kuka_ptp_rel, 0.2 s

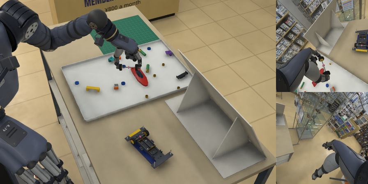R joints 112 52 -75 118 84 -97 65, 473 -189 468, 0 0 -100, 100 0 0, 96, tips 15 -12 123, 21 106 124, 4 106 125, -13 107 122, -28 104 102. L joints -25 37 43 138 42 -91 23, 343 449 198, 3 -1 -100, -93 -37 -2, 44, tips 15 -7 125, 14 -87 125, 6 -45 63, -10 -42 56, -22 -42 51. Torso joints 735. Base. Camera 789 -418 1010, -30 65 -70, 91 42 0

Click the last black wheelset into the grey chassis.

R: PTP_REL {A1 -0.11, A2 0.05, A3 -0.05, A4 0.11, A5 -0.10, A6 0.09, A7 0.06}
L: PTP_REL {A1 2.45, A2 7.73, A3 -1.63, A4 -2.57, A5 6.92, A6 0.38, A7 -0.82}
L: GRIP(28.6)
SET_torso({t1 1.0})
